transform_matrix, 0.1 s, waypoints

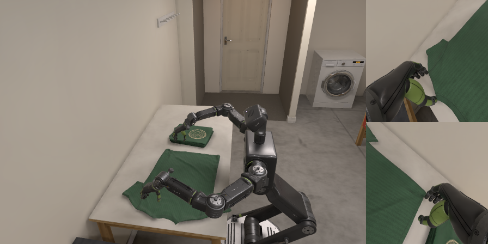R 578 -288 135, 0 0 -100, 100 0 0, 49, tips 14 15 124, 21 79 125, 4 79 125, -13 80 122, -28 82 109. L 616 313 132, 0 0 -100, -94 35 1, 69, tips 15 -7 125, 21 -90 125, 4 -92 125, -13 -91 122, -28 -93 108. Base. Camera 184 1284 1201, 20 -85 -49, -98 -19 -6
right matrix: 0.004 1.000 0.001 0.578 1.000 -0.004 -0.001 -0.288 -0.001 0.001 -1.000 0.135; gripper: 0.049; thumb: 0.014 0.015 0.124; index: 0.021 0.079 0.125; middle: 0.004 0.079 0.125; ring: -0.013 0.080 0.122; little: -0.028 0.082 0.109
left matrix: -0.349 -0.937 -0.004 0.616 -0.937 0.349 0.003 0.313 -0.001 0.005 -1.000 0.132; gripper: 0.069; thumb: 0.015 -0.007 0.125; index: 0.021 -0.090 0.125; middle: 0.004 -0.092 0.125; ring: -0.013 -0.091 0.122; little: -0.028 -0.093 0.108
base: 0.000 0.000 0.000

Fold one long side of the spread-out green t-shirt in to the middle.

right matrix: 0.004 1.000 0.001 0.579 1.000 -0.004 -0.001 -0.288 -0.001 0.001 -1.000 0.135; thumb: 0.015 0.015 0.124; middle: 0.004 0.080 0.125; ring: -0.012 0.080 0.122; little: -0.028 0.081 0.109
left matrix: -0.348 -0.937 -0.009 0.601 -0.938 0.348 0.001 0.304 0.002 0.008 -1.000 0.139; gripper: 0.068; thumb: 0.015 -0.003 0.124; middle: 0.004 -0.089 0.125; ring: -0.013 -0.090 0.122
